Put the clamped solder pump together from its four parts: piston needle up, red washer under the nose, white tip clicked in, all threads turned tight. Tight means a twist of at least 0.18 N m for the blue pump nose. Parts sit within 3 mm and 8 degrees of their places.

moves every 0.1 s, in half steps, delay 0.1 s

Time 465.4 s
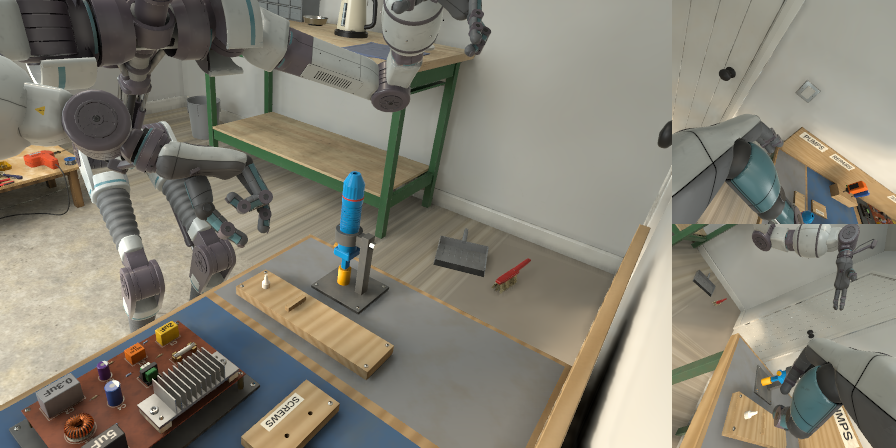C530 R475597404556576466574473562012t522535652i523580653m508554592e318534380 L545522467458540419409474533119t521514652i530370654m506370654e546582596

R511546493479480498500t500499501i500503501m500500501
R512536492485488500500i499503501
R511526493492494500500
R507512496
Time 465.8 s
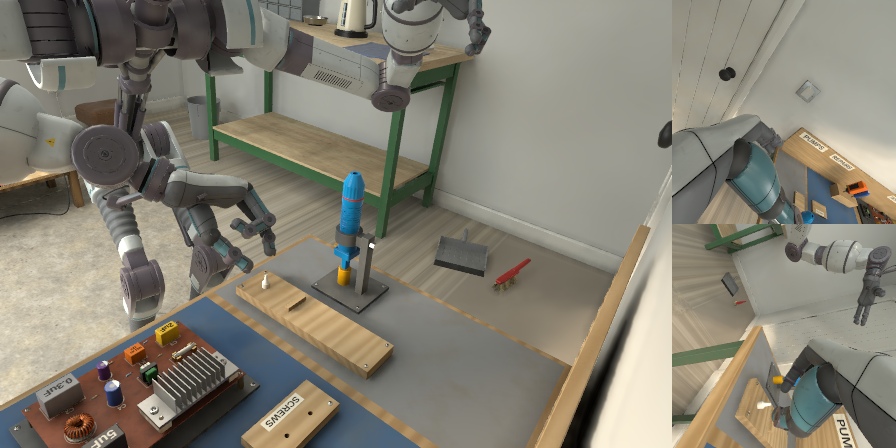C530 R477605403561570463565482574015t522533653i523583655m508554593e323533379 L545522467458540419409474533119t521514652i530370654m506370654e546581596

hold
hold
R500500500i500501500
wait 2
R502502499t500502500i500499500
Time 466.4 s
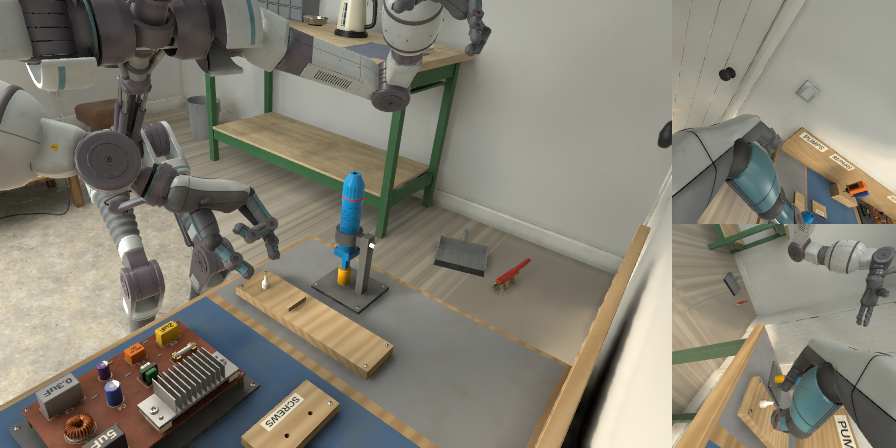C530 R478606402561570463565482574018t521531654i523585655m508554593e324534379 L545522467458540418409474533119t521514652i530370654m506370654e546581596

R505514496t500505500i500495500
R511526493t500506500
R511528493t500505500i501494500
R509522494t500505499i501494499m500500499
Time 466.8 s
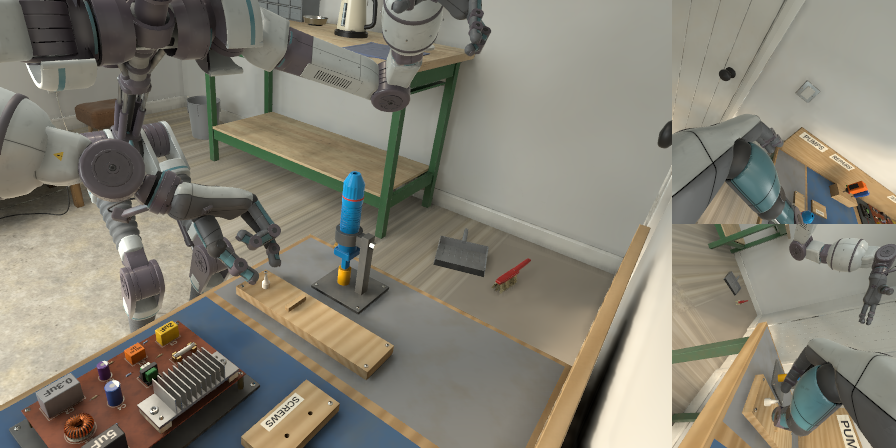C530 R479610401561570463565482574011t522536654i523581655m508554593e325536378 L545522467458540418409474533119t521514652i530370654m506370654e546581596

Rt501519494i503481494m500500497
Rt500502499i500497499m500500499
Rt501511497i502490497m500500498
Rt501510497i501491497m500500496
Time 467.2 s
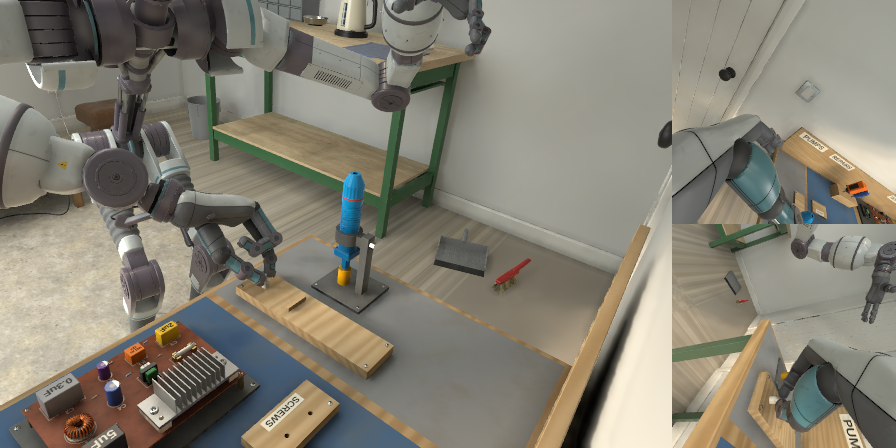C530 R480612401561570463565482574000t522545651i525570653m508554591e327538378 L545522467458540418409474533119t521514652i530370654m506370654e546581596

Rt501511497
Rt500503499i500497499m500500496
Rt500500501i500501501m500500496
Ri500500501m500500496
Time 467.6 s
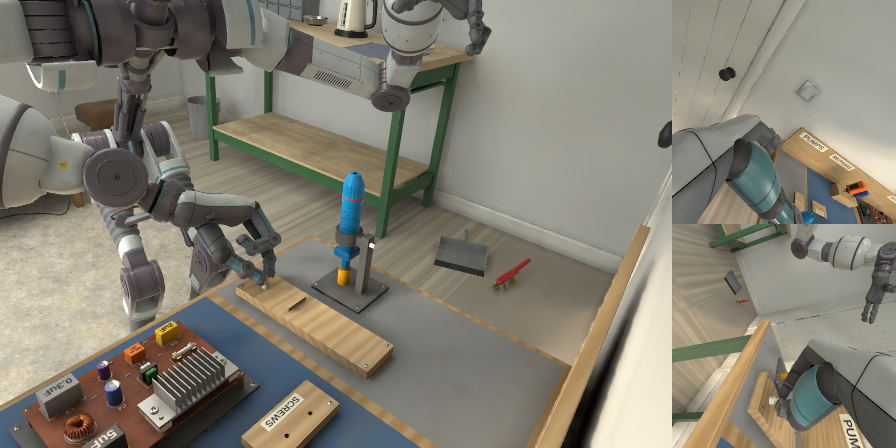C530 R480612401561570463565482574000t522548651i525568652m508555587e327538378 L545522467458540418409474533119t521514652i530370654m506370654e546581596

Rt500499501i499501501m500500496
Rt501500500i500499500m500500496
Rt500501500
Ri500498500m500501498
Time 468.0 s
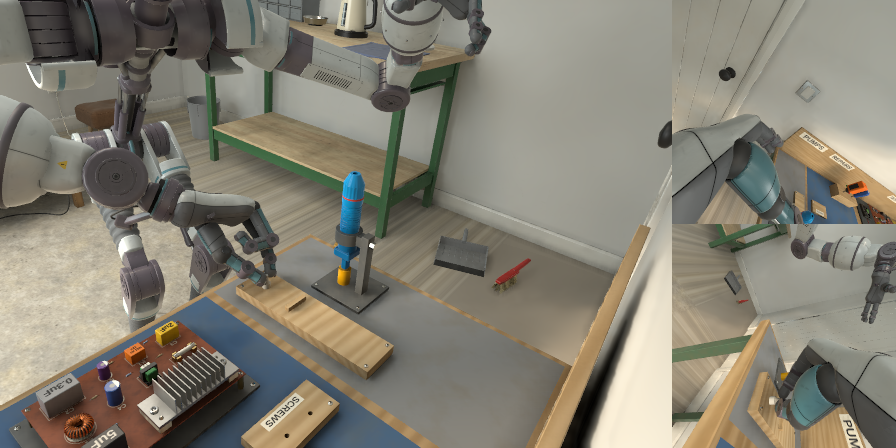C530 R480612401561570463565482574000t522547652i525569653m509555582e327538378 L545522467458540418409474533119t521514652i530370654m506370654e546581596

Rt500501500i500500501
hold
Ri500499500m500500501
R502496499t500502500i500497499
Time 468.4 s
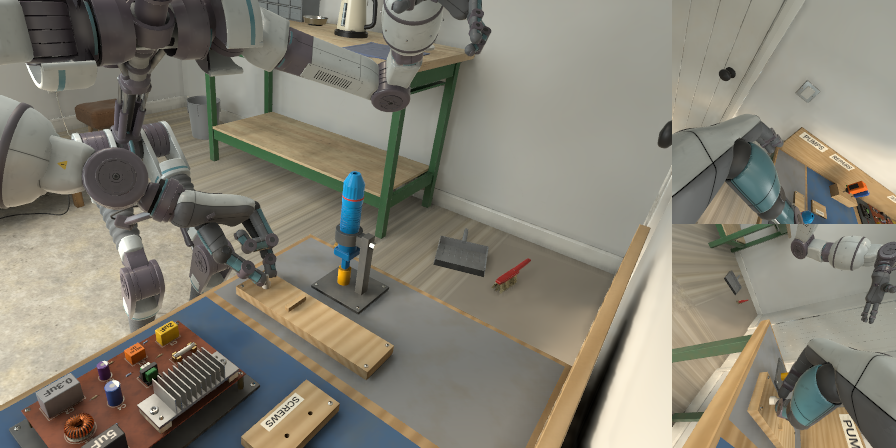C530 R480612401561570463565482574000t522547652i525570654m509556580e327538378 L545522467458540418409474533119t521514652i530370654m506370654e546581596

R500492500
R500486500t501502500
R501478502
R504466501
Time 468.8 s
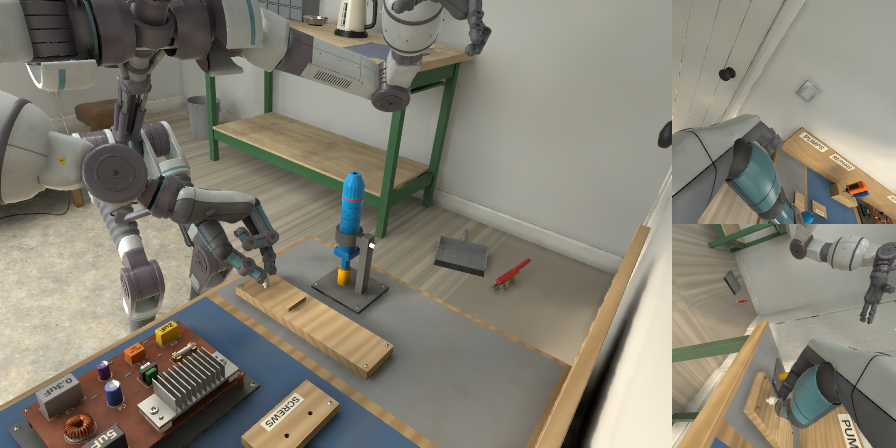C530 R480610401561570463565482574000t522547652i525569654m509555581e326537378 L545522467458540419409474533119t521514652i530370654m506370654e546581596

R509452504t500502499i500497499
R518434505
R527420509
R534410511
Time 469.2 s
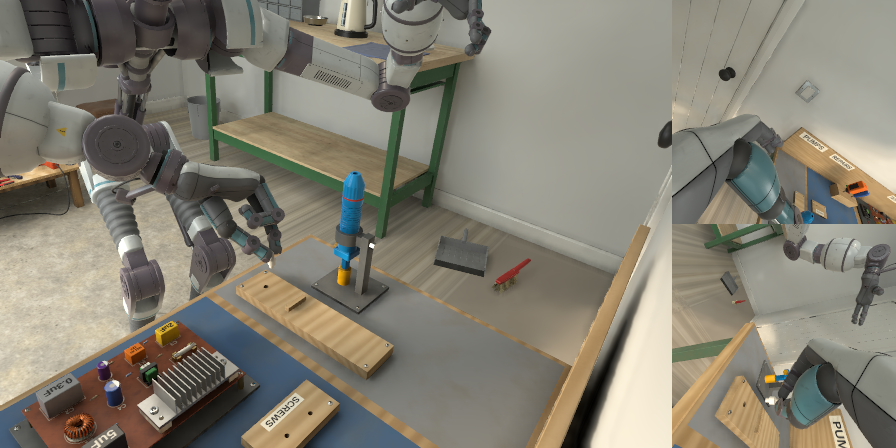C530 R483598402562570463565482574000t522547652i525568654m509555581e328528378 L545522467458540418409474533119t521514652i530370654m506370654e546581596

R539406512e534422510
R543406513e528450505
R545408515e529486498
R548412516t501503499e534500495
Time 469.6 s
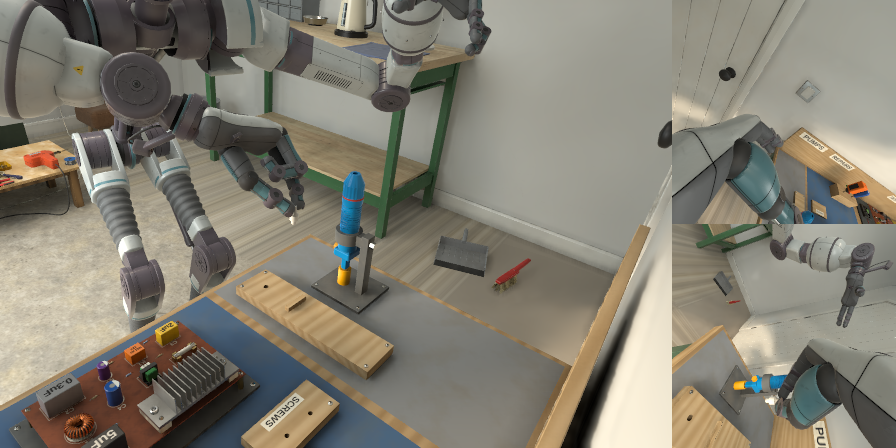C530 R491579404561570463565483574000t522547652i525568654m509555581e334514380 L545522468458540418409474533119t521514652i530370654m506370654e546581596

R547416514t501504499i501496499e534498495
R547420514t501505499i501495499m500500499e539482500
R548432516t501506499i501494498m500500498
R550446517t500504499i500496499
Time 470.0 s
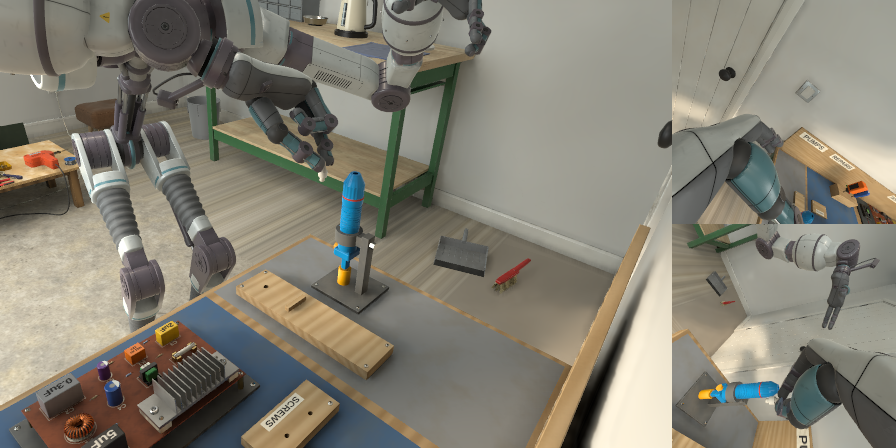C530 R501562407561570463565483574000t522548652i525568654m509555581e342512379 L545522467458540419409474533119t521514652i530370654m506370654e546581596

R548470516t500502499i500498499
R543492513m500500501
R533508508
R518516505t501503500m500500502e523500500
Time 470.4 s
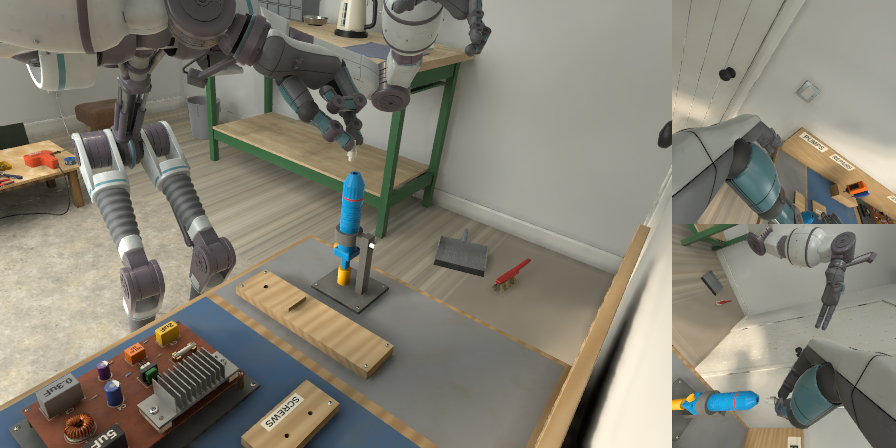C530 R510557411561570463565483574000t522547652i525568654m509555580e352508380 L545522467458540419409474533119t521514652i530370654m506370654e546581596

R507514502
hold
R500502500
hold
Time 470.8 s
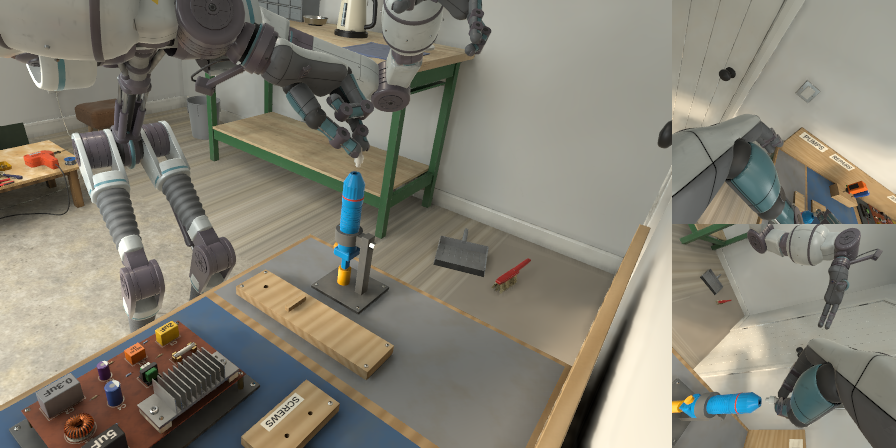C530 R512559411561570463565483574000t522548653i525568654m509556581e355508379 L545522467458540418409474533119t521514652i530370654m506370654e546581596

hold
hold
R498502501498500501500
R498502501496500499500
R498502501493500498500
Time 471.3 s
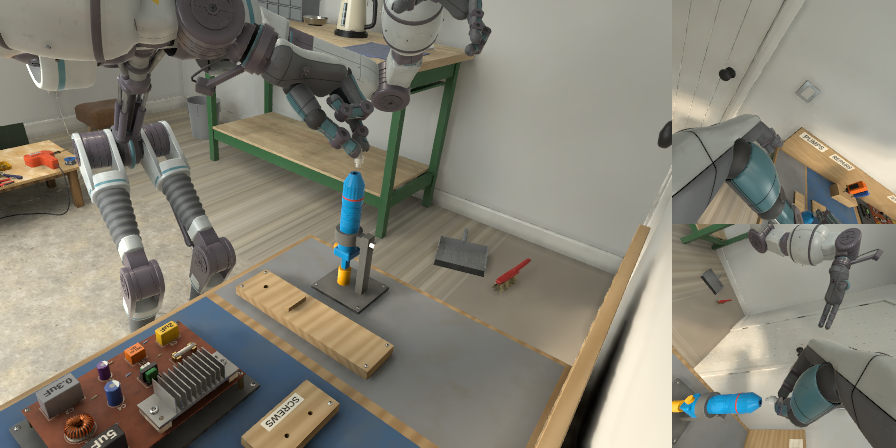C530 R512559411561570462565483574000t522548653i525568654m509556581e355508379 L545522467458540418409474533119t521514652i530370654m506370654e546581596

R496502501491500498500
R496502501491500498500
R499502502
R499504502496500499500
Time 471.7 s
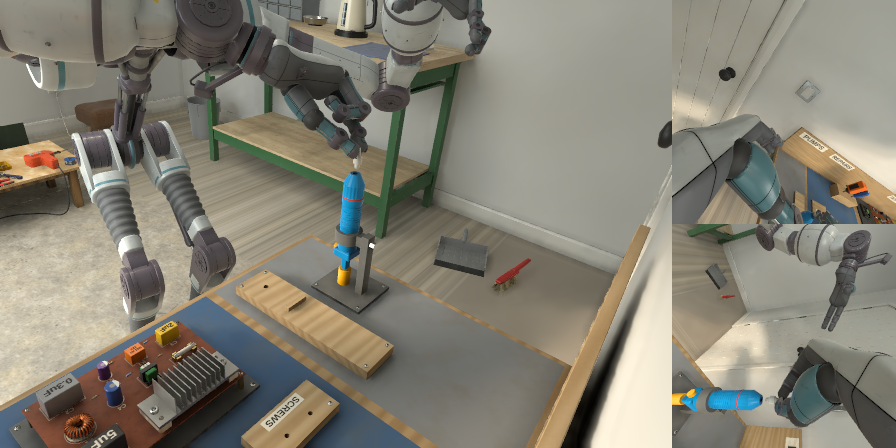C530 R511559411562566458565486575000t522548653i525568654m509556581e355509379 L545522467458540418409474533119t521514652i530370654m506370654e546581596

R498504501496500499500
R498504501
R500506500
R500506500
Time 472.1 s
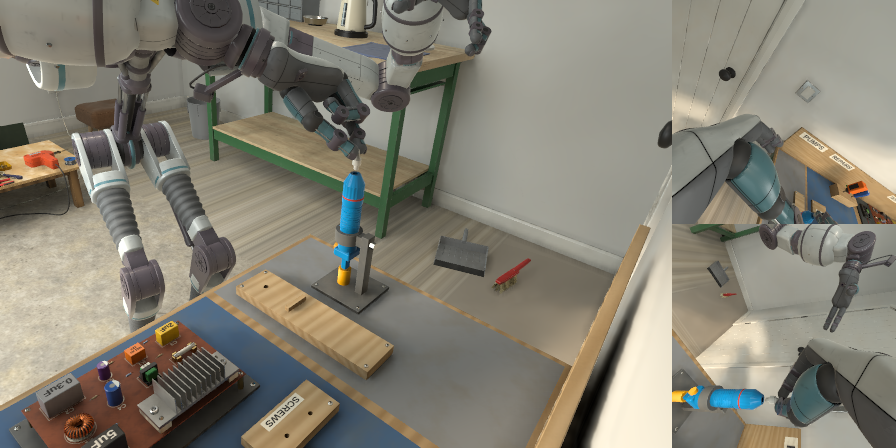C530 R511560411563565457565488575000t522548653i525568654m509556581e355510379 L545522467458540419409474533119t521514652i530370654m506370654e546581596

hold
R500502500
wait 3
R500502500
R501504502
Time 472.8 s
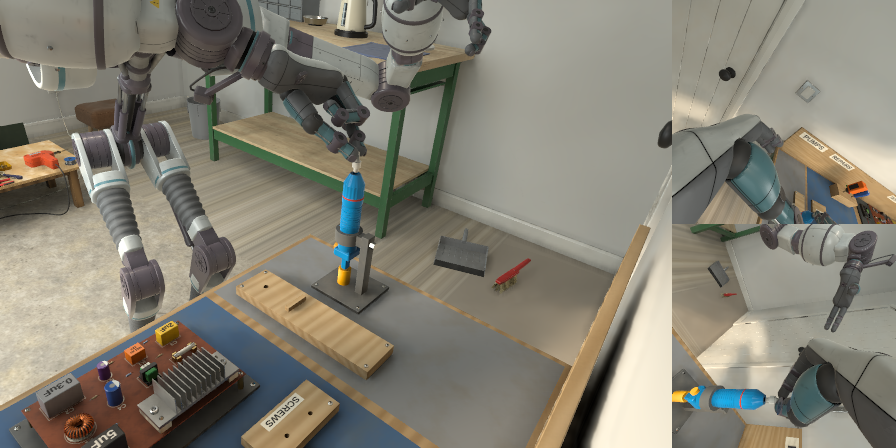C530 R511561411563565457565488575000t522548653i525568654m509556581e355511379 L545522467458540418409474533119t521514652i530370654m506370654e546581596

R499504502
R500504500
R500504500t500503499i500498500
R500506500t500503498i501497499m500500499
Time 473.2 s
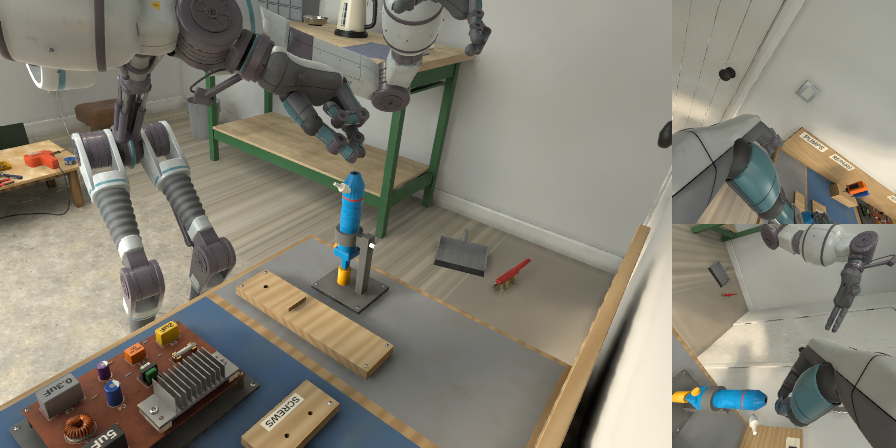C530 R511562411563565457565488575000t522549653i525567654m509556581e355512379 L545522467458540418409474533119t521514652i530370654m506370654e546581596

Rt499500501i499502502m500499512
R500502500t499501501i500499501
hold
Rm500500503
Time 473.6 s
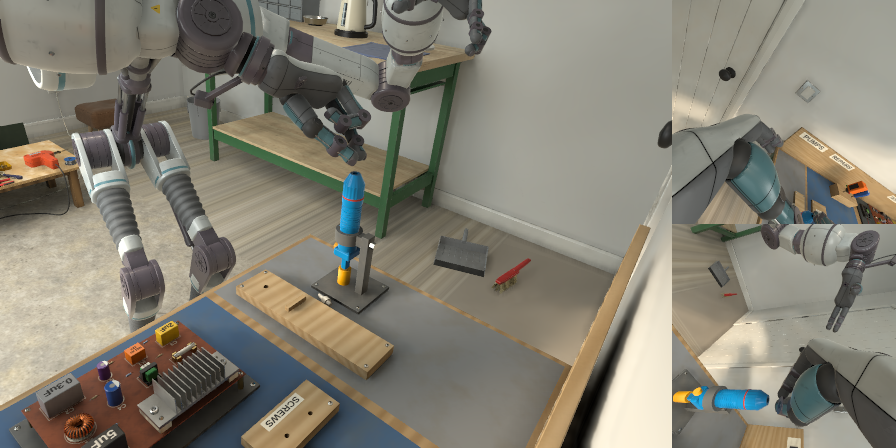C530 R511563411563565457565488575000t521549653i524568655m509554590e355512378 L545522467458540419409474533119t521514652i530370654m506370654e546581596

R500500500t501506498i501493498m500500498
Rt501511496i502489496m500499496
Rt501509497i502490497
Rt500503499i500497499m500500496
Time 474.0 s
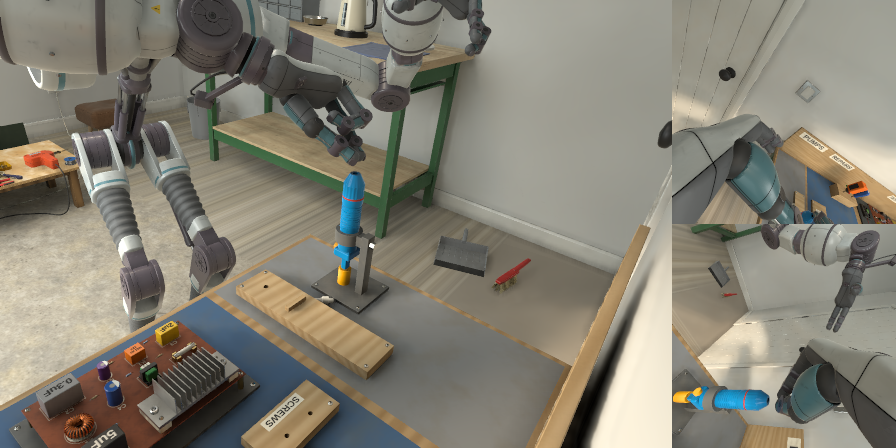C530 R511563412563565457565488575000t521550653i525566655m509554591e355512378 L545522467458540418409474533119t521514652i530370654m506370654e546581596

Rt500502499i500498499m500500496
Rm500500496
Rm500501497
hold
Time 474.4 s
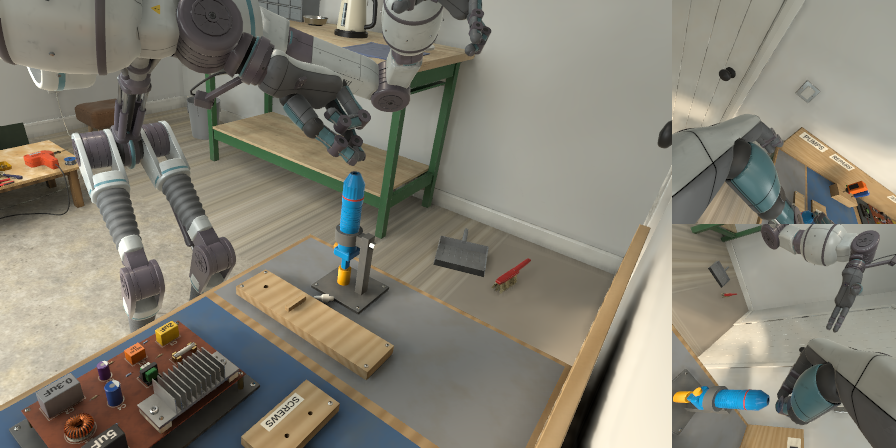C530 R511563411563565457565488575000t521550653i525566655m509554586e355512378 L545522467458540418409474533119t521514652i530370654m506370654e546581596

hold
Rt501502499m500500501
hold
hold
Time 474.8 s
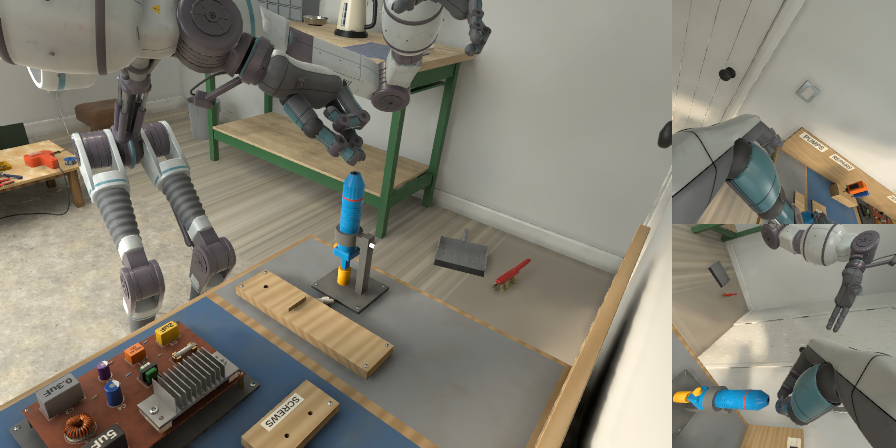C530 R511563411563565457565488575000t521550653i525566655m509555585e355512378 L545522467458540418409474533119t521514652i530370654m506370654e546581596

Ri501498500
hold
hold
hold
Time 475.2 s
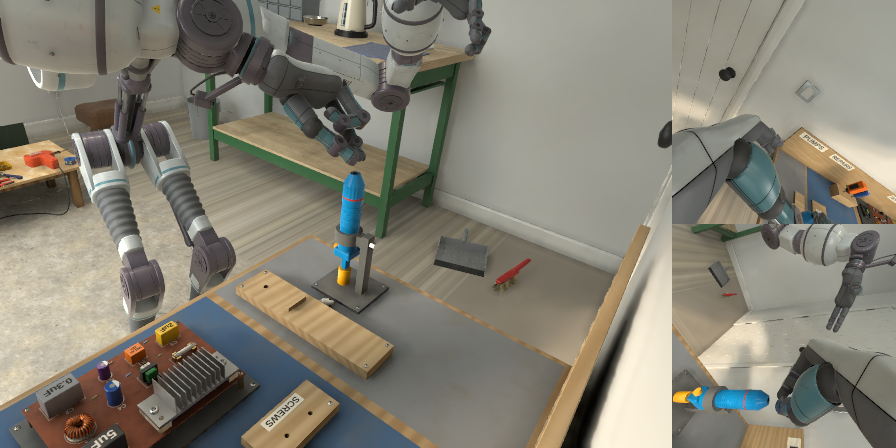C530 R511563411563565457565488575000t521549652i525566655m509555585e355512378 L545522467458540418409474533119t521514652i530370654m506370654e546581596

Rt500501500i500501500
Rt500489502i498516503m500500501
Rt499464504i496541503m500500504
Rt500453502i496556498m500500506
Rt501453498i498542496m500500506
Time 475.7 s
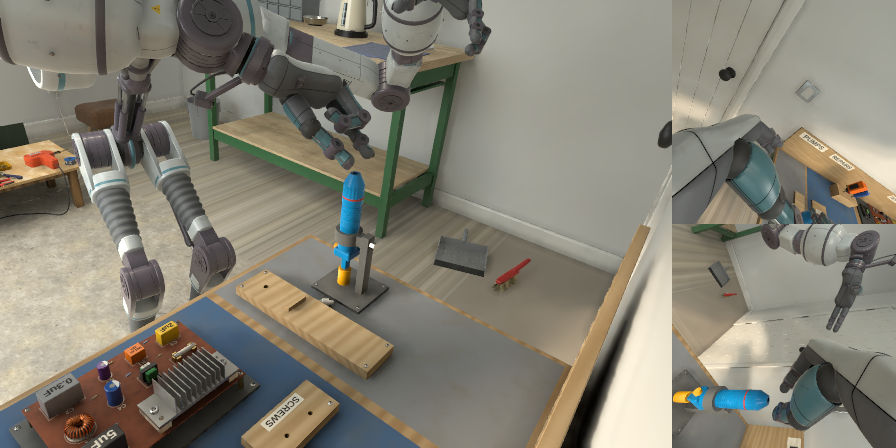C530 R511563411563565457565488575024t521529656i523593659m509554588e355512378 L545522467458540418409474533119t521514652i530370654m506370654e546581596

Rt501469496
Rt501484497i500512496
Rt500491498i500507498
hold
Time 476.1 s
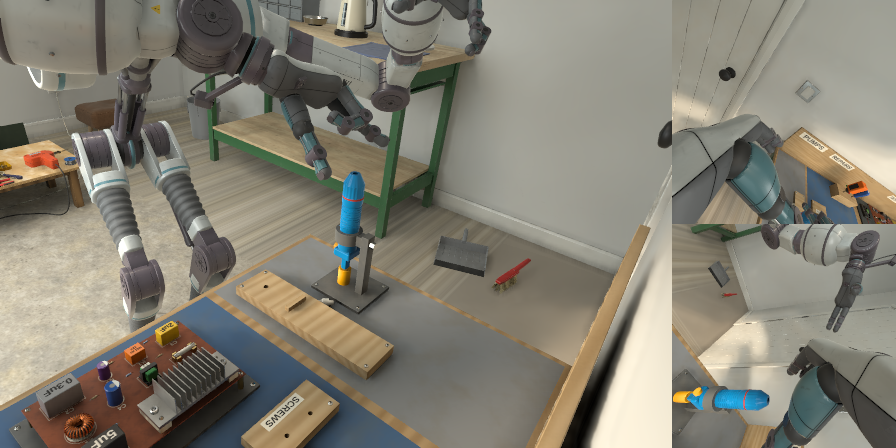C530 R511563411563565457565488575079t522490653i522625654m509554593e355512378 L545522467458540418409474533119t521514652i530370654m506370654e546581596

Rt500502500i500499500
R500484500506504500500t500508501i500493501
R499460498516510500500t500511501i500490501
R488454478527520501500t500511500i500492499
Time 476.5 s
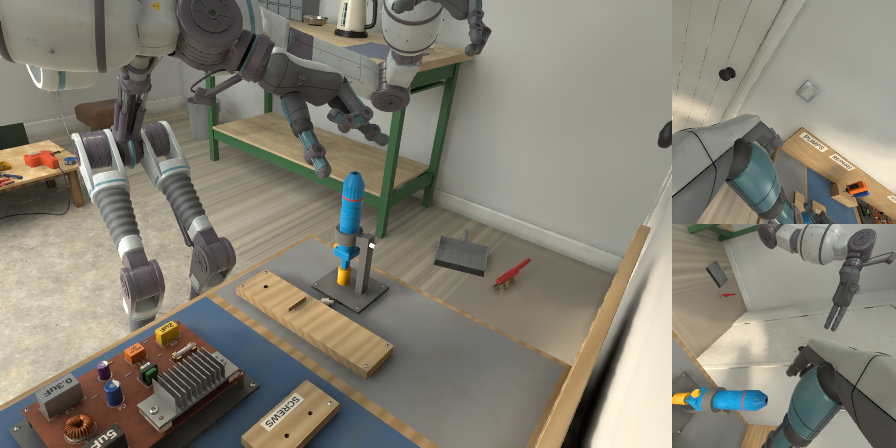C530 R511561411562567458566485574073t522493653i522619656m509554593e355512378 L545522467458540419409474533119t521514652i530370654m506370654e546581596

R473468455538528502500t500511500i500494498
R467496441542532503500t500511500i500494499e453522496
R469520438540534504500t500510500i500493500e459530495
R476546451538536504500t500510495i500490497e475542492
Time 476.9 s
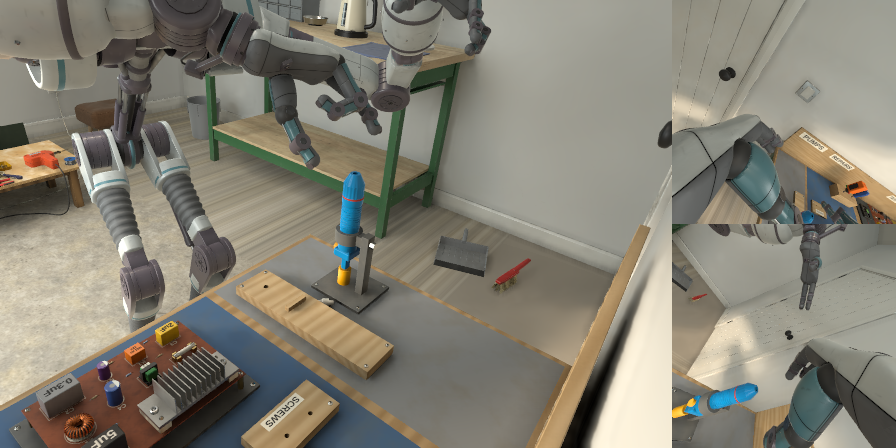C530 R506556403553578466579470553056t522506653i522611654m509555593e348514378 L545522467458540418409474533119t521514652i530370654m506370654e546581596

R485562469539538506500t501511488i501489491e491550490
R493572481537540507500t502510485i502490486e503554489
R496572486533540508500t501506488i502491484
R499574490532540510500t501506490i502491489
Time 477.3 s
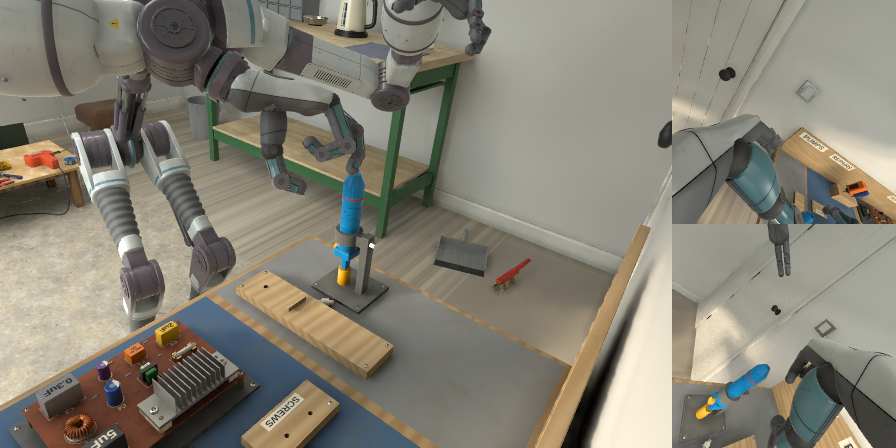C530 R502570397540588476591463519034t524520641i523596643m509555593e345523376 L545522467458540418409474533119t521514652i530370654m506370654e545581597

R500576492532542512500t500508495i501491495
R502576493530544512500t500505497i500497499e531538494
R500576494528544513500t500502499i500497500e536528496
R503574495527544515500i500497500
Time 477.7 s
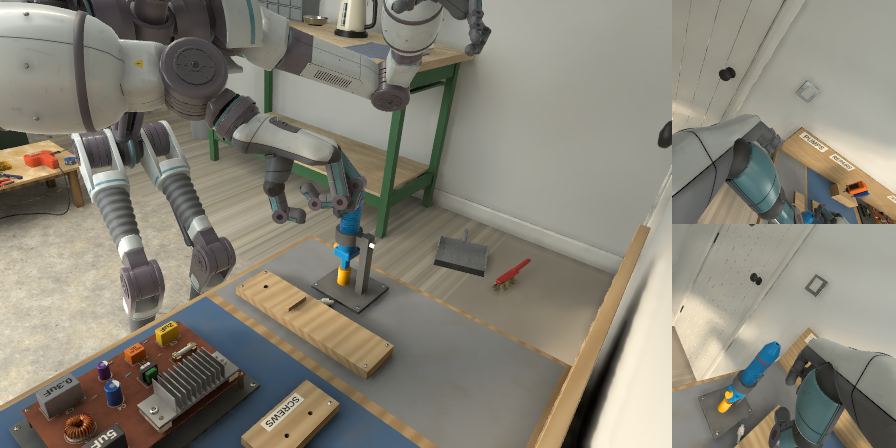C530 R502584396529595486594470487023t524527634i525587635m509555593e350533375 L545522467458540419409474533119t521514652i530370654m506370654e545581596

R503574497525544516500
R503574497521542517500t500504500
R503570495519540518500t500504499i500497499e554520502
R501562498515536517500t500500499i500500499e548512501
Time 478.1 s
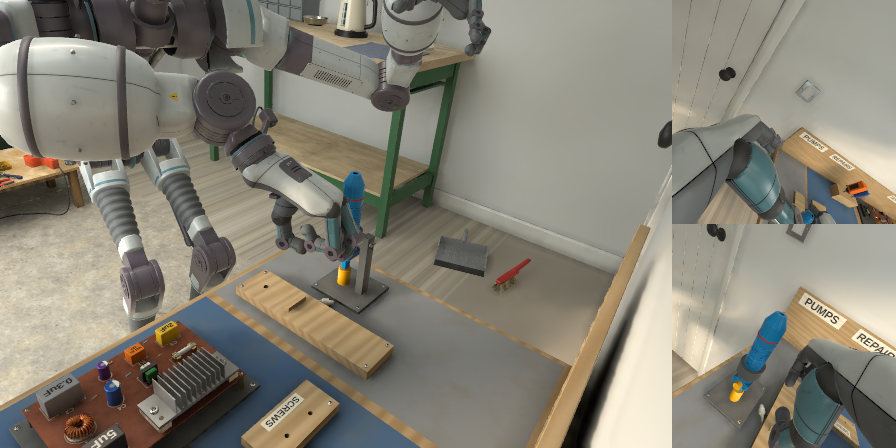C530 R502601395513599499586488451020t524529634i525584635m509555593e359539374 L545522467458540419409474533119t521514652i530370654m506370654e545581596

R501552498512528513500t500502500i500501500e542512503
R500540500507518511500
R500528500504510505500
R500516500501504502500
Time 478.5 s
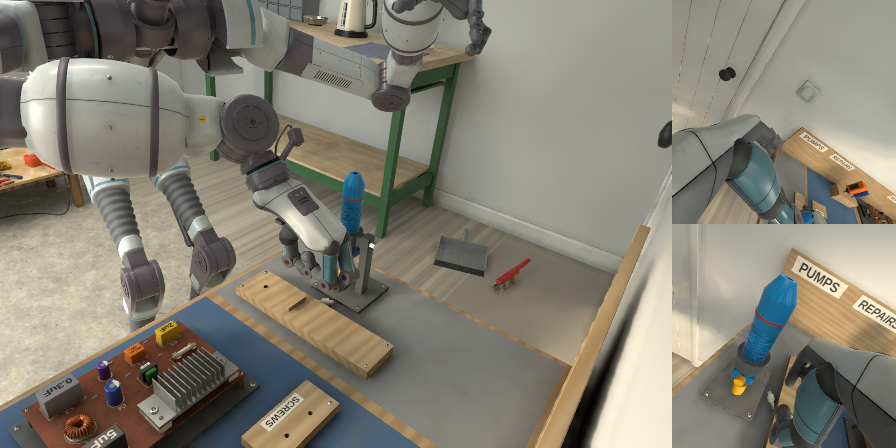C530 R501612395505600505576500435018t524531633i525585635m509555593e367542375 L545522467458540419409474533119t521514652i530370654m506370654e546581596

R499506498
hold
hold
R513512503
R526524503
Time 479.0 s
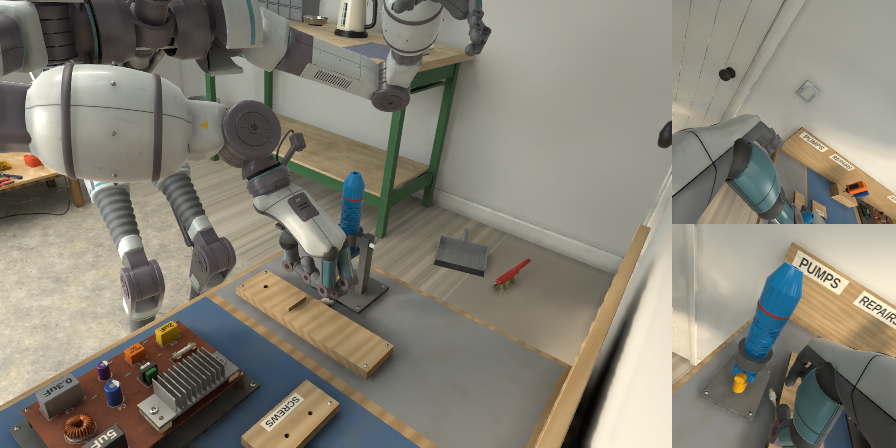C530 R501613395505600505576500435018t524531633i525585635m509555593e368543375 L545522467458540418409474533119t521514652i530370654m506370654e546581596

R524536504
R513538503e515516502
R504532499e509512502
R500520500
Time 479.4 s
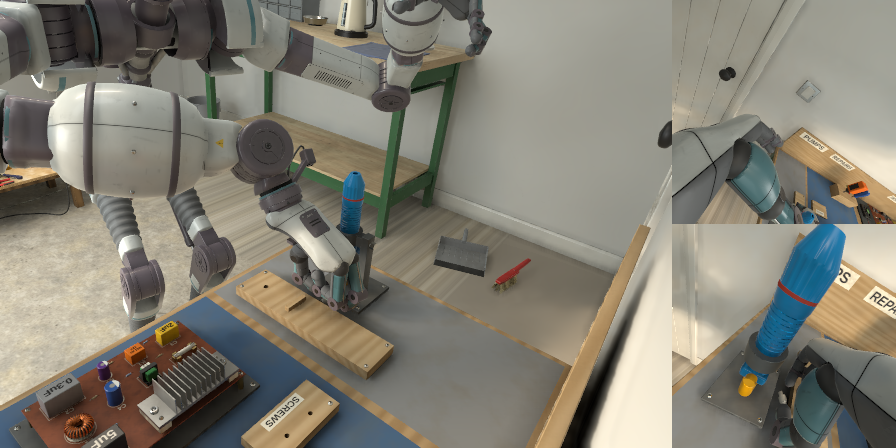C530 R506620395504600505576500435018t524531633i525585635m509555593e373547375 L545522467458540419409474533119t521514652i530370654m506370654e546581596

R500510500
hold
hold
hold
Rt500501500i500498500
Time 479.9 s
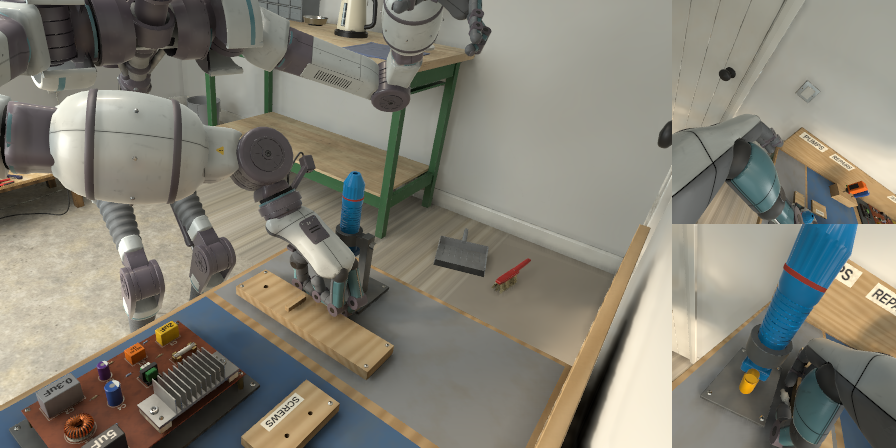C530 R506622395505600505576500435018t524531633i525585635m509555593e373548375 L545522467458540418409474533119t521514652i530370654m506370654e546581596

Rt500505500i501495500
hold
Ri501495500
Ri500495500
Rt500501500i500495500
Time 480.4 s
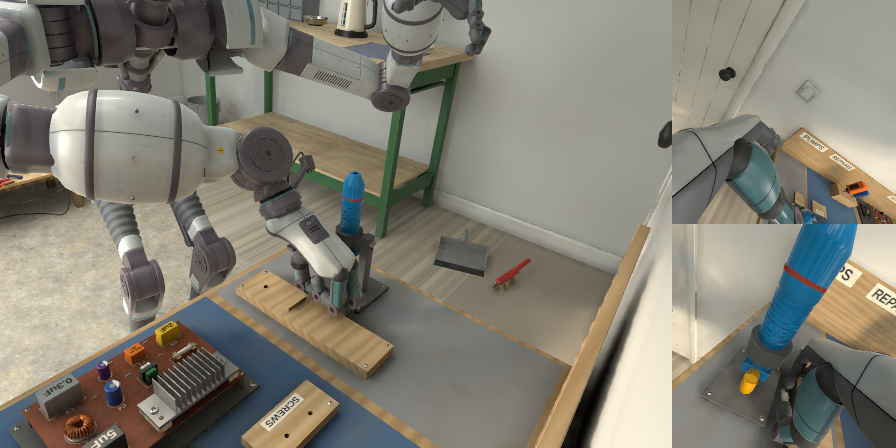C530 R506622395505600505576500435011t524536634i526580635m509555593e373548375 L545522467458540418409474533119t521514652i530370654m506370654e546581596

Rt500502500i500495500
Rt500503500i501495500
Rt500503500i501495500
Rt500504500i501495500
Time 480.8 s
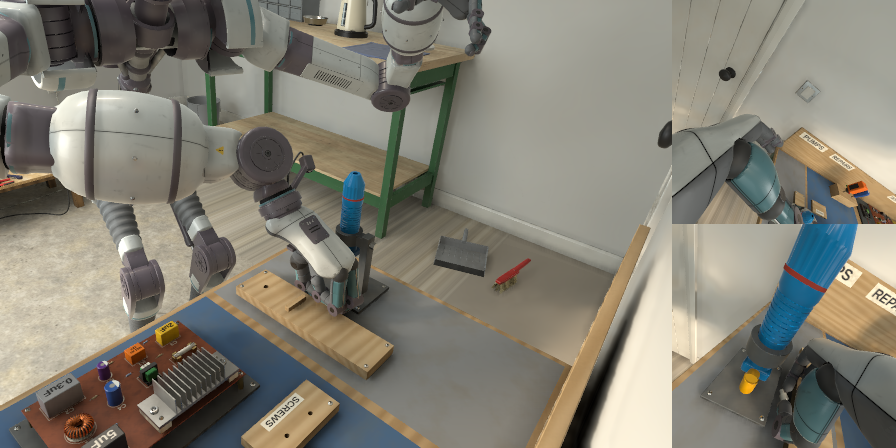C530 R506622395505600505576500435006t524538634i527574635m509554593e373548375 L545522467458540418409474533119t521514652i530370654m506370654e546581596

Rt500504500i500495500
Rt500500499i500499500
R500502500t500502498i500498498m500500499
Rt500503498m500499496
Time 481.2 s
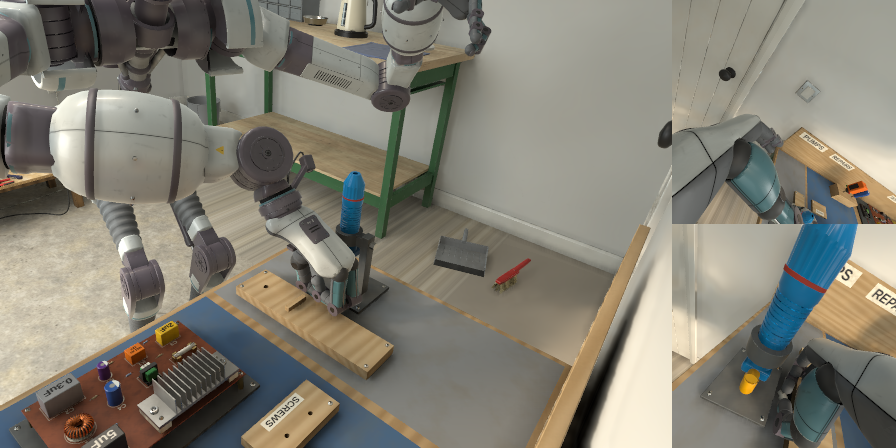C530 R506622395505600505576500435002t524540634i527570636m509554593e373548375 L545522467458540418409474533119t521514652i530370654m506370654e546581596

hold
Rt500505499i500496499m500500496
Rm500500496
Rm500500496
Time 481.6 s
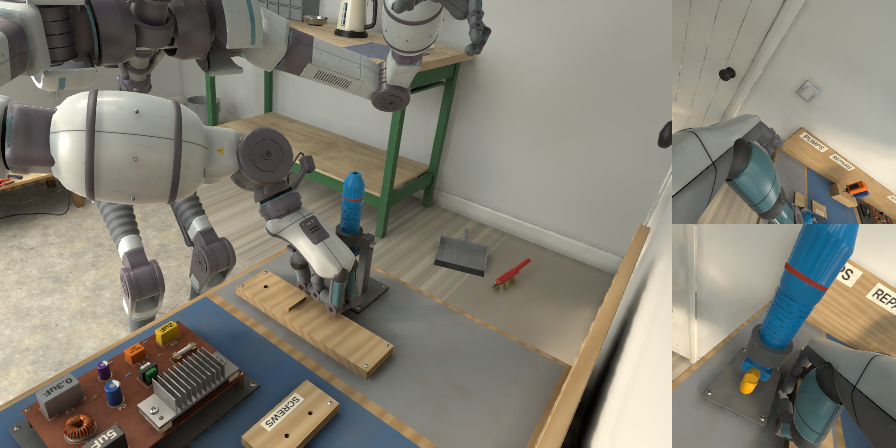C530 R506622395505600505576500435001t524540633i527570635m509554589e373548375 L545522467458540418409474533119t521514652i530370654m506370654e546581596

Ri501496498m500500496
hold
Rm500500497
hold
